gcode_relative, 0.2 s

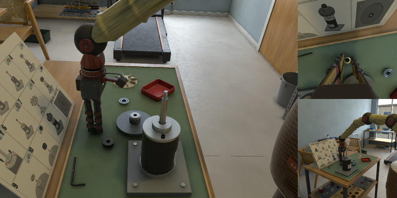R 734 -288 31, 0 0 -100, -38 -93 0, 22. Base. Camera 790 340 568, -27 -77 -57, -95 29 6

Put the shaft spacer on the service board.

G91 G1 X0.2 Y0.3 Z-0.1 A0.0 B0.0 C0.0 S36.3
